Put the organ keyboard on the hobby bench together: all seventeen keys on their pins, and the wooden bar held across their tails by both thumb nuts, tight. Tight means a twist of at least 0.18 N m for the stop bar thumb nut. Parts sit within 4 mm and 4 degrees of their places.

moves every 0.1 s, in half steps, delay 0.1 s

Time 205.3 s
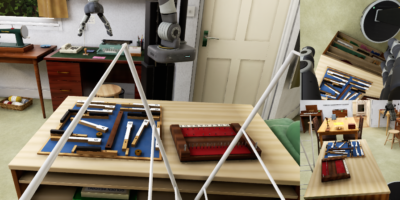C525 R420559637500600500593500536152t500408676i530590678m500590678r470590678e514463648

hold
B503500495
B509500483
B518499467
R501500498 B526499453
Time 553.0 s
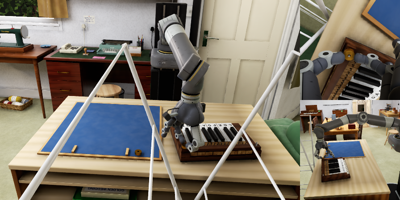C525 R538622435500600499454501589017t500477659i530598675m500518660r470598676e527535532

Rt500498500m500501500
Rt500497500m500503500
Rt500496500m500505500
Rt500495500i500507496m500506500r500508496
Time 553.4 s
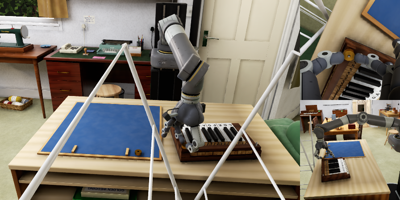C525 R538622435500600500455500589021t500475658i530598675m500519660r470598676e527535532

Rt500497500i500515491r500515491
Rt500500499i500516490m500502500r500514491
R500494500t500501500i500515489r500511492
R500484500500498500500i500513490r500511491
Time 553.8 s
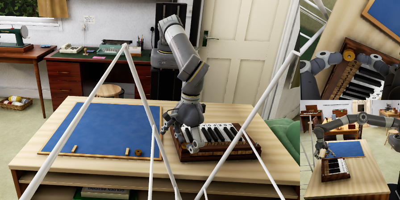C525 R538622435500600500455500589028t500473658i530613667m500524660r470612667e527535532

R495478502502492501500r500511491
R488476501501482503500i500506495
R478482501501466503500r500505496
R466492502502448505500
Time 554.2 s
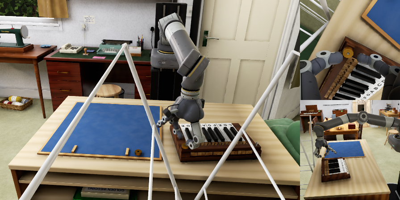C525 R537618435499600500446499584028t500473658i530624658m500524660r470623658e527534532

R459498504502438505500
R457500503504434506500
R455498502504432506500
R457500503506432505500
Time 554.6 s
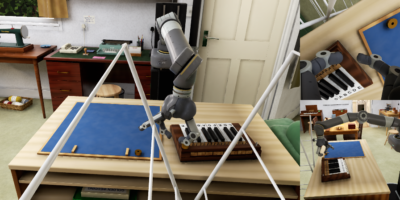C525 R527617436494600501413495549028t500473658i530625657m500524660r470625657e524533532

R457500503506432505500
R455502502506432505500e482506501
R455500504508432506500e482508501
R455500504510432507500e487510501
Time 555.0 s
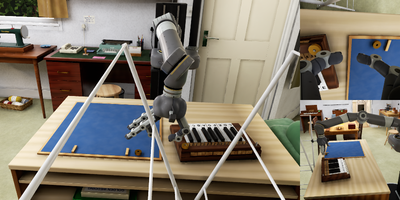C525 R517617436490599502401490498028t500473658i530625657m500524660r470625657e521534533

R459500504511432505500
R457500503511432505500
R455500502511432505500
R455500502511432505500
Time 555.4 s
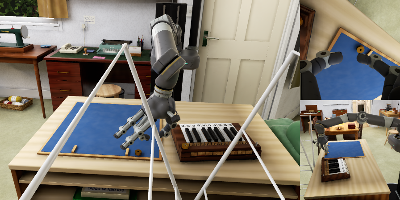C525 R507617437485599503416489447028t500473658i530625657m500524660r470625657e518536533

R457500503513436506500
R462500503514442504500
R471506502510454502500
R479516502505470502500
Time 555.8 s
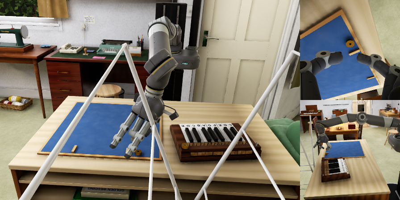C525 R498617437480598504450493414028t500473658i530625657m500524660r470625657e516537533

R488526501504484502500
R497542501502494501500
R501540498
R500526500
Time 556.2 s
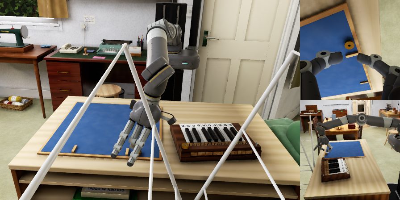C525 R496624438479598504460495409028t500473658i530625657m500524660r470625657e515540532

R500512500
hold
R500500500
hold
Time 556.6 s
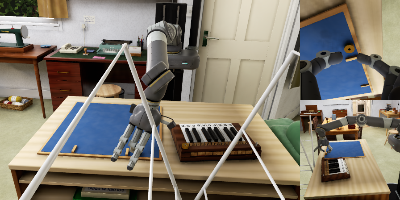C525 R496627437479598504460495409028t500473658i530625657m500524660r470625657e515542532

hold
R500508500500498500500
R498516499
R498520499
